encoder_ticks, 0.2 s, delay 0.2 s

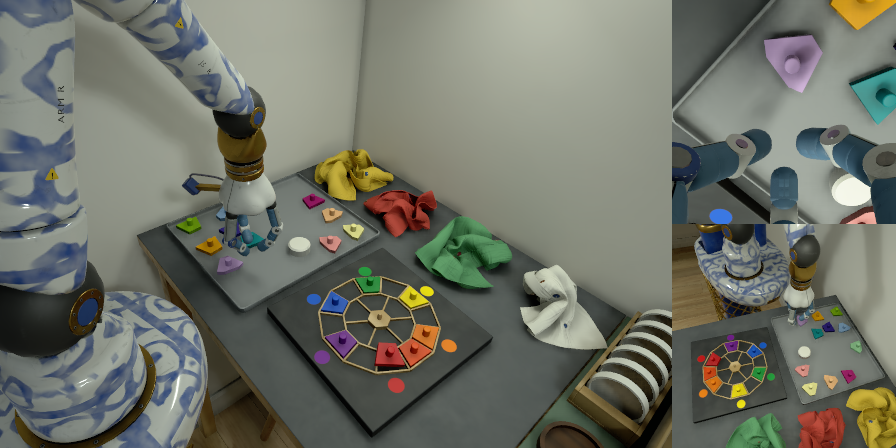R joints -19 13 -15 131 5 36 -1, 392 26 75, 1 -1 -100, 100 2 1, 19, tips 0 -18 146, 16 9 146, -15 9 147. Torso joints 482. Base. Camera -47 -406 611, 67 40 -62, 55 -83 6
1833,2194,1873,3536,2106,2463,2034,19,0,-18,146,16,9,146,-15,9,147,482,0,0,2048

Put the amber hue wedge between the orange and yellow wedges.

1759,2225,1973,3497,2080,2464,1953,20,0,-17,146,15,9,146,-15,9,147,482,0,0,2048
